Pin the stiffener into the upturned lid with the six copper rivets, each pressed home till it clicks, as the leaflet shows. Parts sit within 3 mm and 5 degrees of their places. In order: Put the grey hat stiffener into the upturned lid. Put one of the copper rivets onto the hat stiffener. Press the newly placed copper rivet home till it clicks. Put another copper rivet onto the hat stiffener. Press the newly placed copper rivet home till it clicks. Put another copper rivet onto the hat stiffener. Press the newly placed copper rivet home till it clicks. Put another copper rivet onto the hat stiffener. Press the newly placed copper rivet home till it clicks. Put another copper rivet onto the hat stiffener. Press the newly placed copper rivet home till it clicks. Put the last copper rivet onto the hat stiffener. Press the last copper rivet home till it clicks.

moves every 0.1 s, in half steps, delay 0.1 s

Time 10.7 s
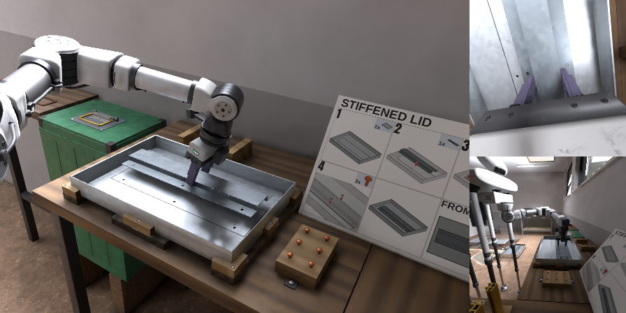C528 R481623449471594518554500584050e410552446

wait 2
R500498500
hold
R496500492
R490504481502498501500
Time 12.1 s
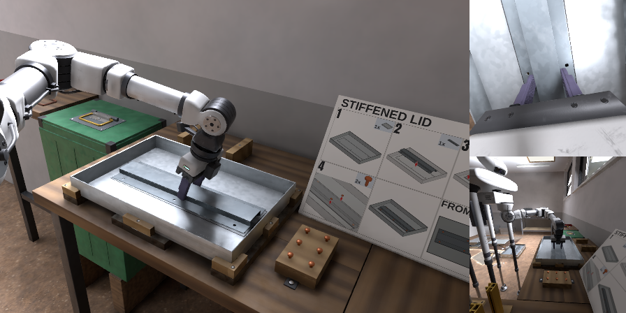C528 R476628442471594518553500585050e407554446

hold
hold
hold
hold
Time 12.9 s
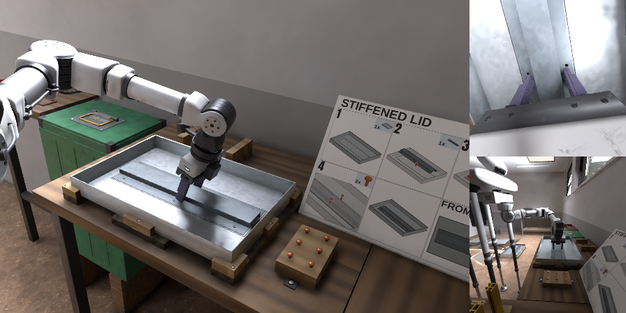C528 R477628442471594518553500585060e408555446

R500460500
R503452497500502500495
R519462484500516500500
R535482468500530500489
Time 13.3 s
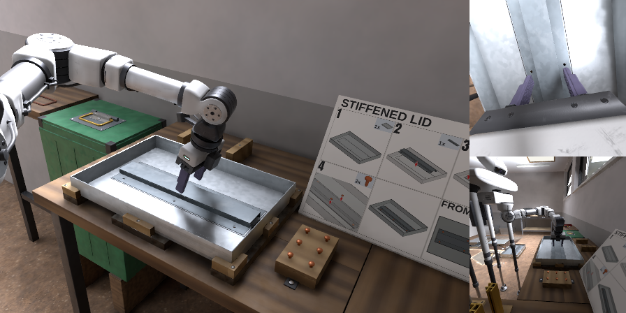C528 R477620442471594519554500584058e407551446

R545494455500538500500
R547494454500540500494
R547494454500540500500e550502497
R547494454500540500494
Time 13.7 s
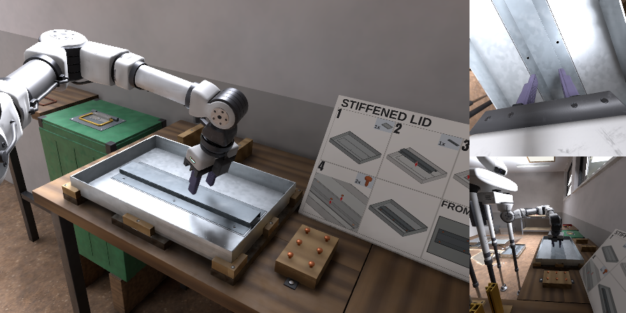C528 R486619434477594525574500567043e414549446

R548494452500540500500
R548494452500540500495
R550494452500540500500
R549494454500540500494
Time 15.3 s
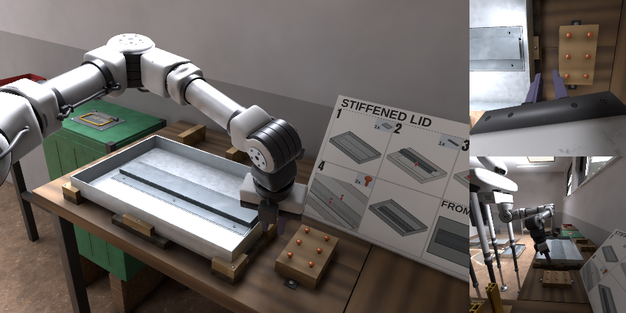C528 R525617396513594532593500462021e451548437

R536524462501528498500
R525528473501516498500
R514520484
hold
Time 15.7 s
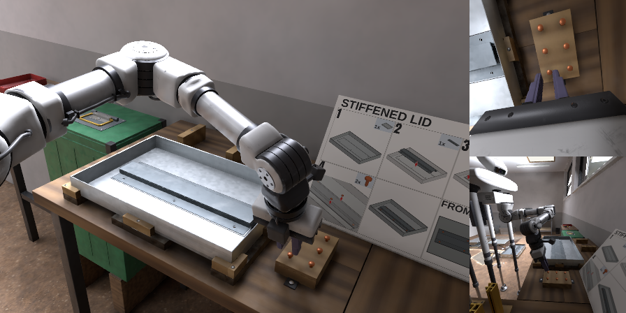C528 R531622389518594530585500447021e458550433

hold
hold
hold
R505508508
R507518515
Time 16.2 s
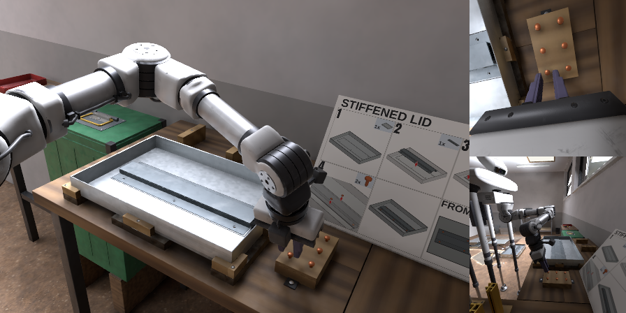C528 R532622388518594530585500447021e459551433

R506520513
R500516504
hold
hold
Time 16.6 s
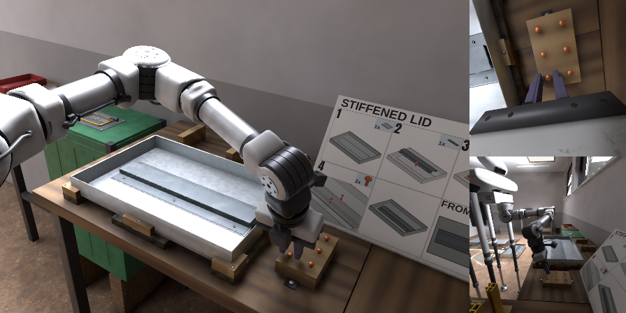C528 R533626390518594530585500447021e459553433

R500500500
hold
hold
R500500500500502500479
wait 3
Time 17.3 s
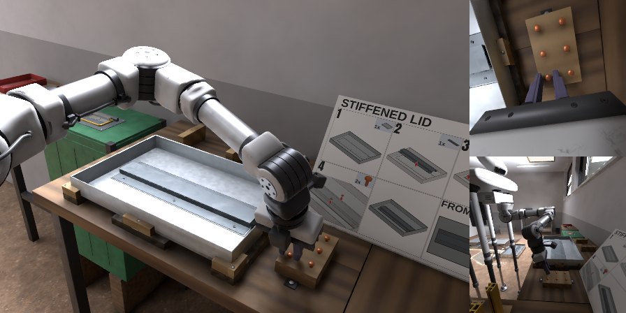C528 R532626390519594529584500446021e458553433

hold
hold
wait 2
R500488500
R497474503
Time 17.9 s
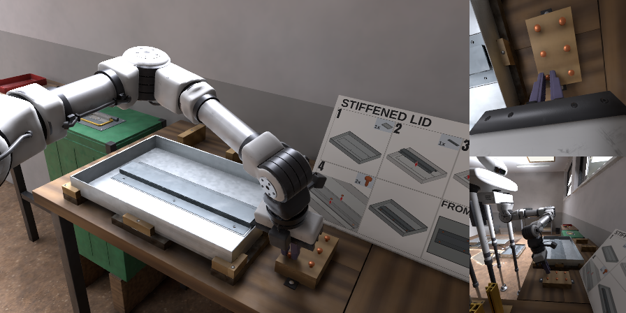C528 R532626390519594529584500446010e458553433

R487458512
R473450526
R455452541e438478528
R439460554499498502500
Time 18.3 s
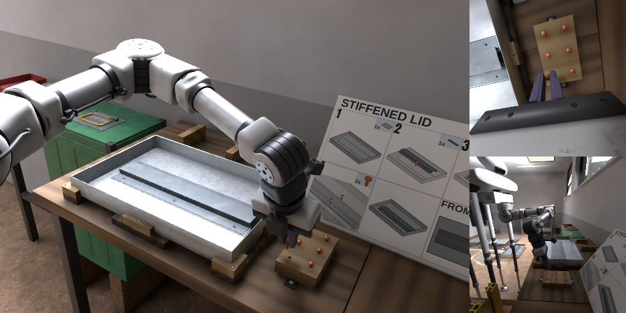C528 R530619393519594529584500446010e454549435

R430474561
R429488565
R430510561500500500500
R437526555
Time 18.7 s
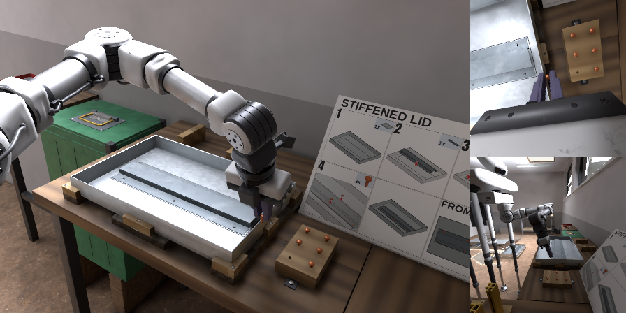C528 R517613404518594529585500447010e437546442

R454538538
R472542524
R486536510
R492524504
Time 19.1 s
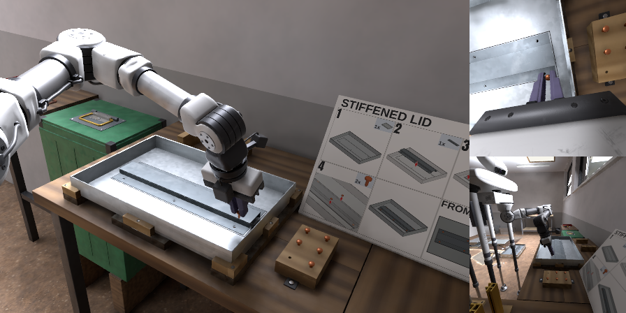C528 R507620412518594529585500447010e424548445

hold
hold
hold
R500508506
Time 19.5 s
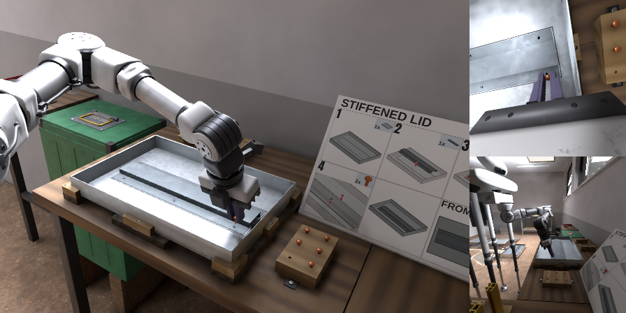C528 R506623413518594529585500447010e423550445

R498516510
R497522509
R499520504
R499520502
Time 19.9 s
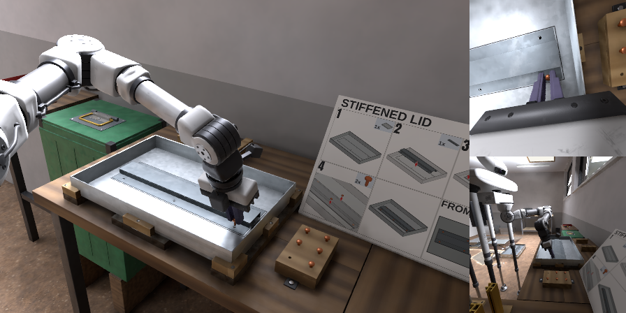C528 R505626414518594529585500447010e422551446

R500520500
hold
R500506500
R500500500
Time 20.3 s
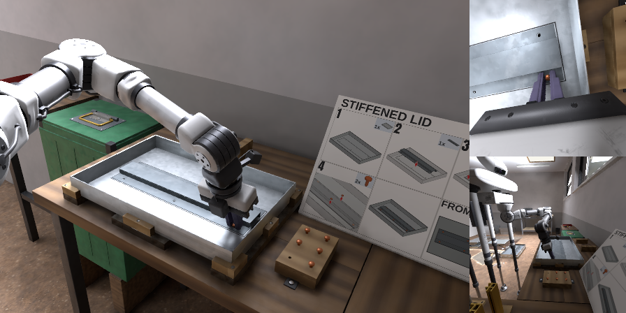C528 R505629414518594529585500447010e423553446

hold
hold
R500500500500500500510
R500500500500500500506
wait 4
R500496500
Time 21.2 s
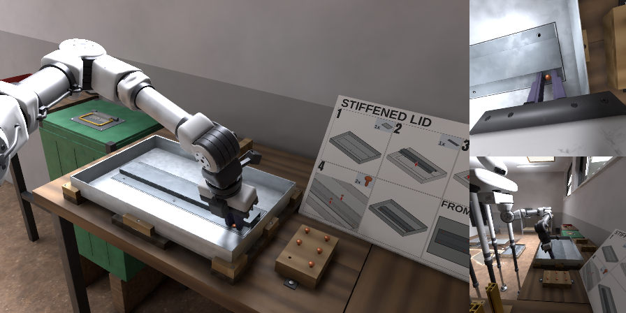C528 R505629414518594529585500447016e423553446

R503490499
R506488496
R512494490
R514506490
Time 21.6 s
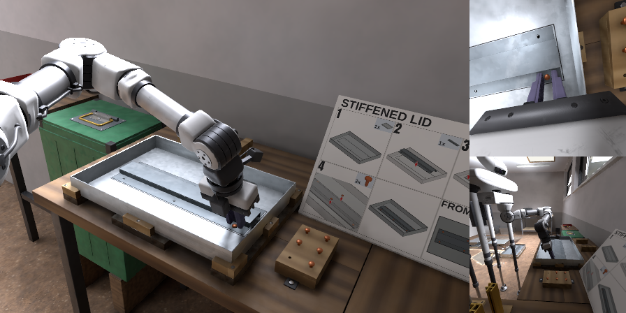C528 R506627414518594529585500447016e423553446

R511516493
R504522500
R501528503
R502532505
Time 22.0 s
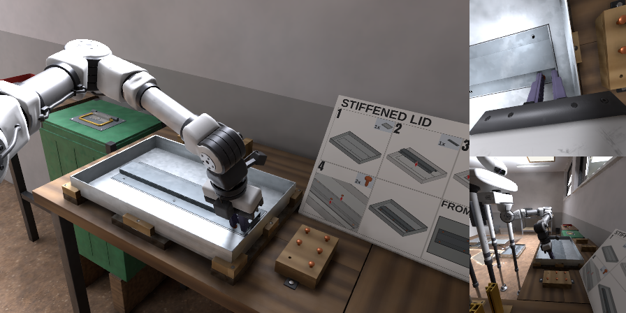C528 R508628412518594530585500447016e426553445

hold
hold
R501512503
R500492500
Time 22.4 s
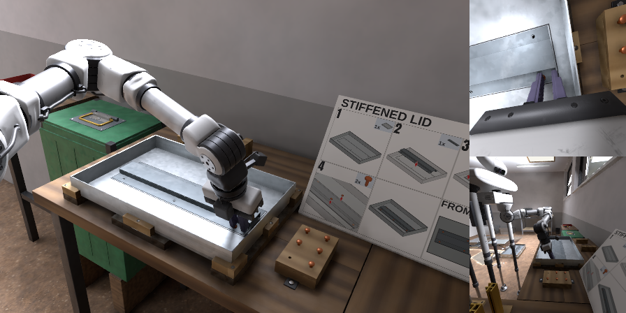C528 R508628412518594530585501447016e427554445

R500466500
R505442498499500497505
R528438489
R555450478
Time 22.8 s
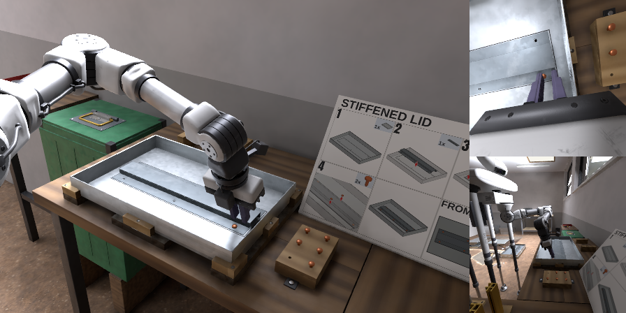C528 R508621412518594529585500447016e425550445

R582472469
R596492461
R601510459
R596522461
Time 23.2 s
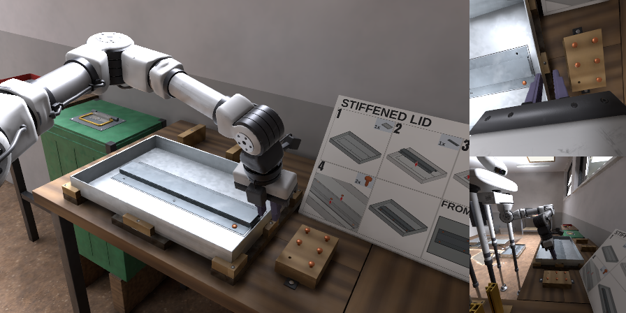C528 R522616407518594529585500447021e440548441

R576532469
R553536477
R526532488
R506526496
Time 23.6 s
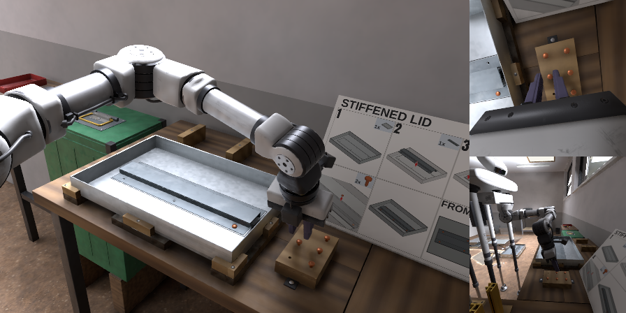C528 R539622400518594529585500447021e456553435

R496520499500502500500
R494516500
hold
R498504499
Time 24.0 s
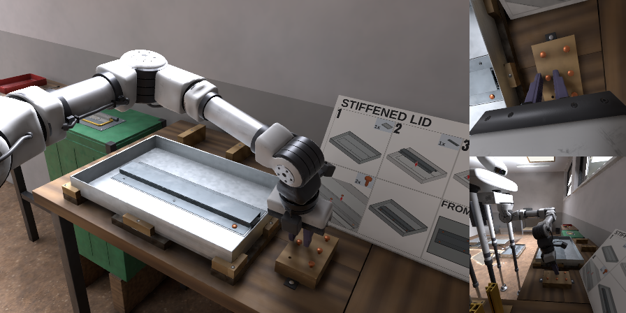C528 R538626400518594529585500447021e457555434

hold
hold
R500500500500500500479
hold
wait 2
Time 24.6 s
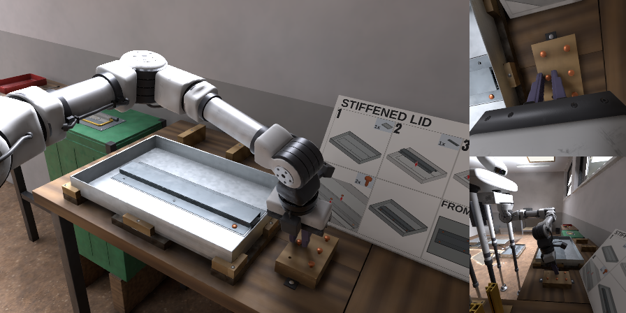C528 R538626400518594529584500446011e457555435

hold
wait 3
R500488500
R497472503
R481454516
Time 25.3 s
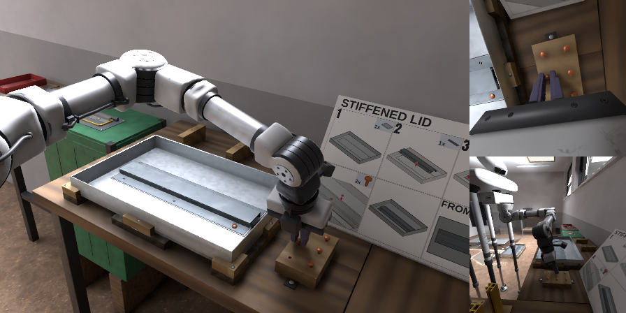C528 R538625400518594529584500446010e457555435

R460444532
R435448553
R420460566
R411480573
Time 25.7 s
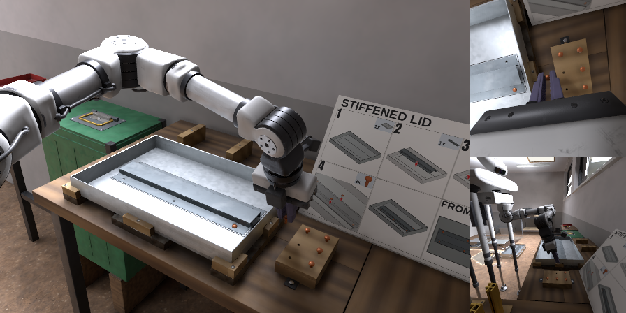C528 R529615407519594529584500446010e447549439

R408494575
R406504574
R406506574
R406506574
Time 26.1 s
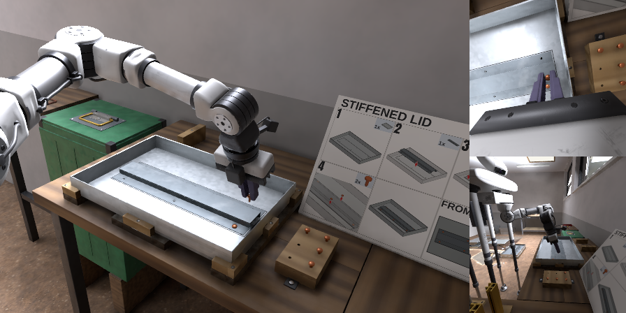C528 R510614422519594529584500446010e424546445

R406506574
R406506574
R406508574
R406508574
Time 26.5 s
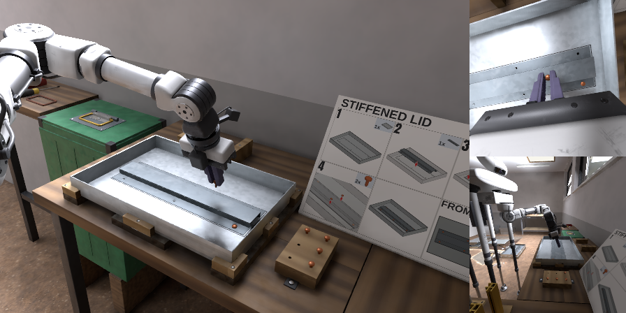C528 R491615436519594529584500446010e399546445

R406506576
R406506574
R406506574
R406508574501498503500
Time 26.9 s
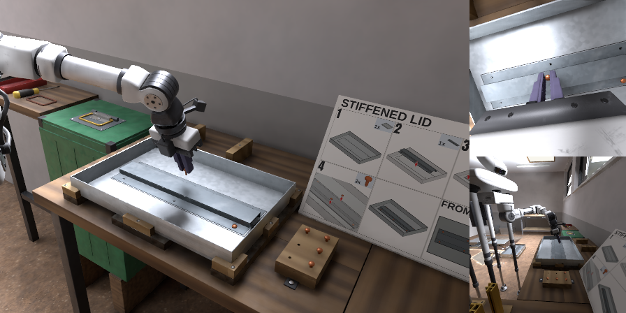C528 R472616451519594529584500446010e376547438

R406508576
R408508575
R409508571500500500500
R424516559
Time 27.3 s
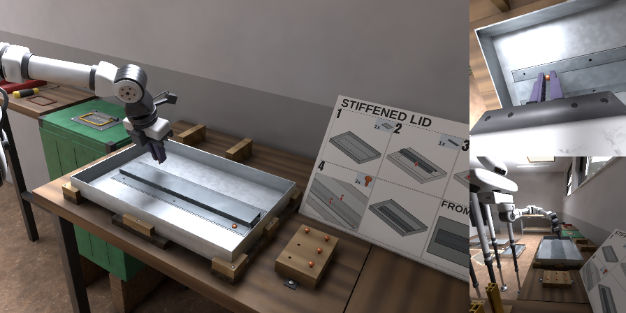C528 R454618466518594529585500447010e359548429

R443524543
R470526523
R486520508
R498512499
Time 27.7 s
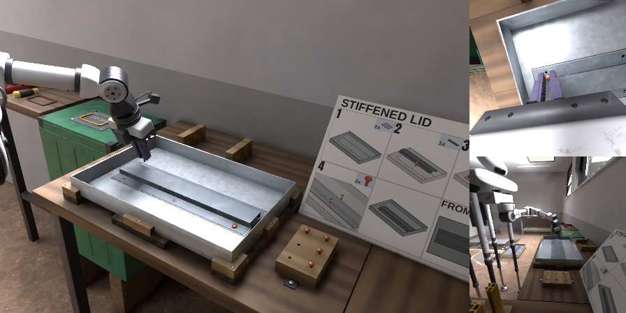C528 R444622473518594529585500447010e352551423

hold
hold
hold
R501506509
R501514515
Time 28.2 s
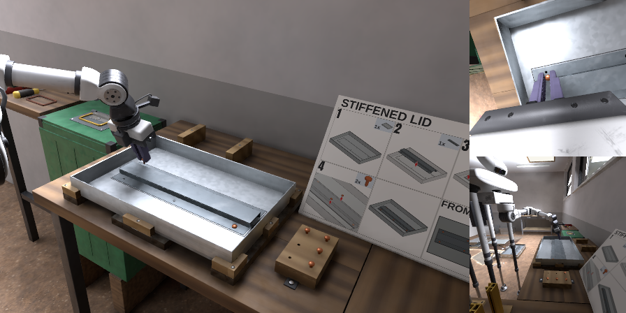C528 R444623473518594529585500447010e352552423

R501518513
R500518506
R499520502
R500520500
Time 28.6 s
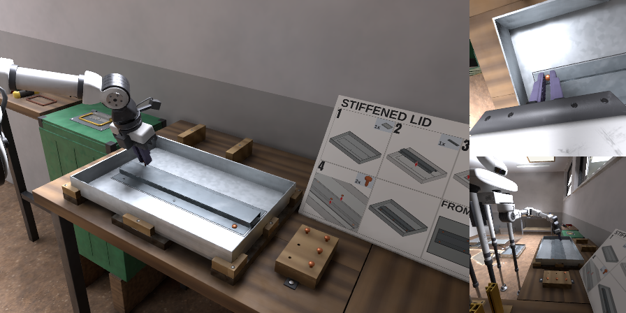C528 R444626475518594529585500447010e352553424

R500514500
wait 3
R500500500500500500510
R500500500500500500506
hold
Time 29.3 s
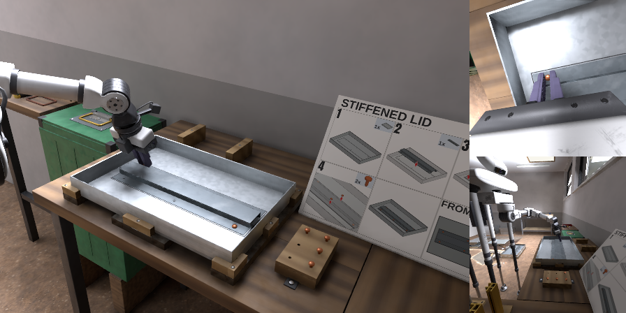C528 R444629475518594529585500447010e353555424

hold
hold
hold
R500496500
R503490499
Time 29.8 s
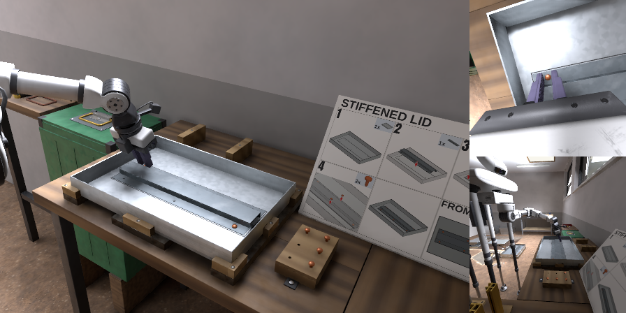C528 R444629475518594529585500447016e353555424

R506488496
R512494490
R515504489
R511516493
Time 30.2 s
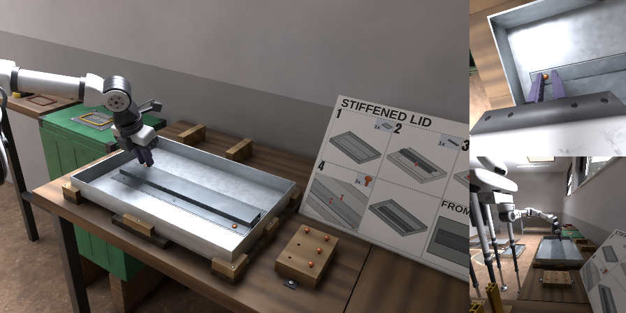C528 R445627474518594529585500447016e353554425

R504522500
R501526503
R501530503
R503530503
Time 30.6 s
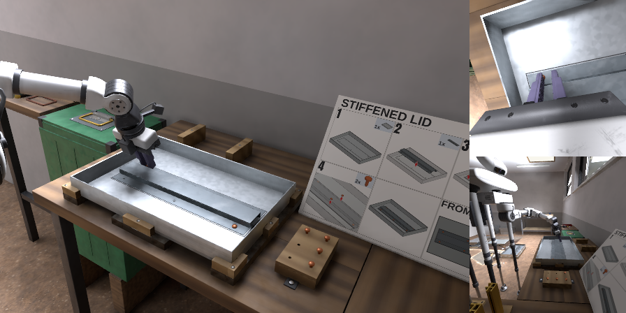C528 R446628473518594530585501447016e354555426

hold
hold
R501510503
R500488500
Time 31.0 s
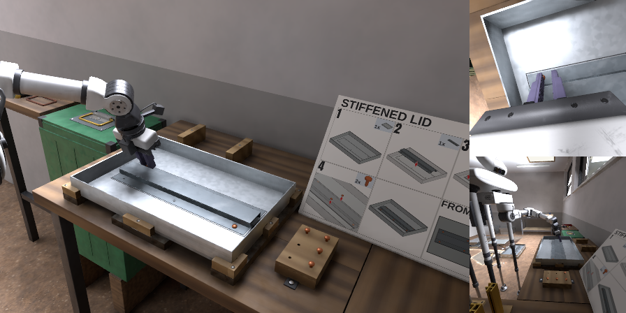C528 R446628473517594531585502447016e354555426

R500464500
R503444497
R529454481
R559478462
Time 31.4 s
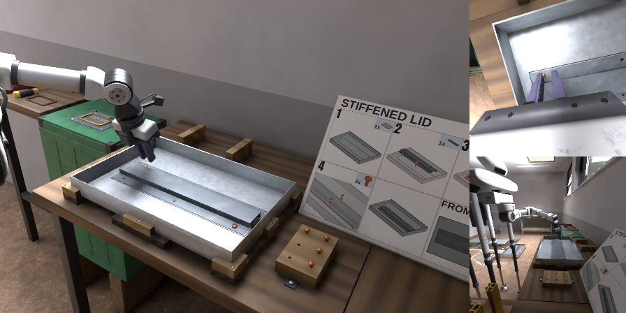C528 R446621473518594529585501447016e354552425

R584494446
R593496439500500500503
R597494436
R598494436
